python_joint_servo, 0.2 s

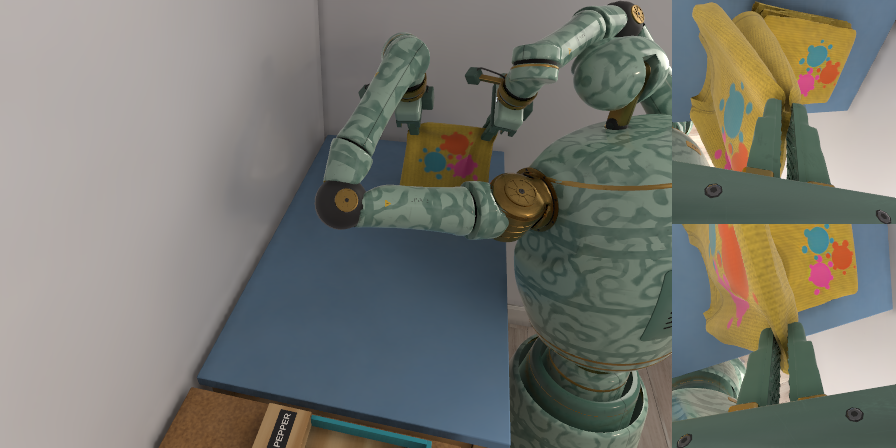R joints 158 -20 -77 87 -111 123 9, 308 155 1104, 49 -7 -87, 72 -53 45, 8. L joints 128 76 -63 124 163 -121 -27, 397 280 1104, 30 -35 -89, 72 -52 45, 7. Torso joints 184. Base. Camera -424 808 1614, 72 -29 -63, -40 -92 -3
right.servo_j([2.753, -0.348, -1.345, 1.519, -1.934, 2.152, 0.166])
right.gripper.move(0.008)
left.servo_j([2.240, 1.334, -1.096, 2.170, 2.847, -2.114, -0.464])
left.gripper.move(0.007)
torso.move(0.184)
base.move(0.000, 0.000, 0.000)

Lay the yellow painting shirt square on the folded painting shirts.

right.servo_j([2.718, -0.330, -1.349, 1.559, -1.942, 2.131, 0.197])
right.gripper.move(0.007)
left.servo_j([2.217, 1.322, -1.104, 2.179, 2.816, -2.097, -0.464])
left.gripper.move(0.005)
